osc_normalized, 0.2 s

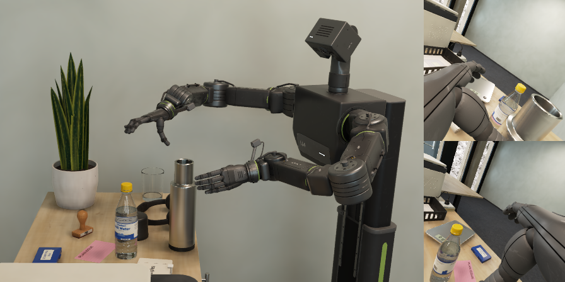R 626 -133 306, 28 45 -85, 89 20 41, 81, tips 12 -31 89, 18 110 90, 3 111 91, -11 111 88, -26 106 69. L 518 67 251, 60 -74 -32, -79 -60 -9, 81, tips 13 31 89, 17 -110 89, 3 -111 91, -11 -111 88, -26 -104 71. Camera 1202 1674 851, -38 -88 -27, -92 39 4

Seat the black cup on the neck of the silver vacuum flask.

[0.109, 0.006, -0.312, -0.296, 0.002, 0.090, -1.00, 0.000, 0.000, 0.000, 0.000, 0.000, 0.000, 0.000, 0.000, 0.000, 0.000, 0.000, 0.000, 0.000, 0.000, 0.000, 0.017, -0.019, -0.131, 0.006, 0.015, -0.033, -1.00, 0.000, 0.000, 0.000, 0.000, 0.000, 0.000, 0.000, 0.000, 0.000, 0.000, 0.000, 0.000, 0.000, 0.000, 0.000]
